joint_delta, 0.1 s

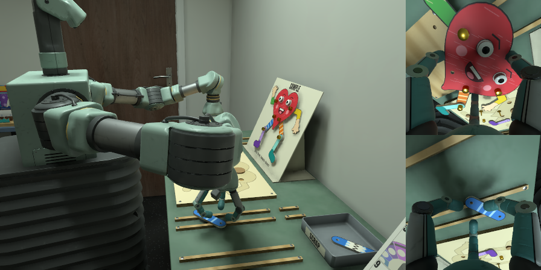R joints 96 60 -106 125 -122 95 98, 393 -281 26, -1 1 -100, -48 88 1, 40, tips 0 -28 132, 24 14 132, -24 14 133. L joints 72 31 -52 68 117 -139 -112, 611 289 59, 0 0 -100, 98 -21 0, 119, tips 0 71 147, 58 -29 148, -59 -29 148. Torso joints 291. Base. Camera 118 -885 477, 33 89 -32, 94 -35 0

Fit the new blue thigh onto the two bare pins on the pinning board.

R494500498499495494502501t500500500i500500500m500500500 L501500500500501500500485t501484502i485514500m512510501
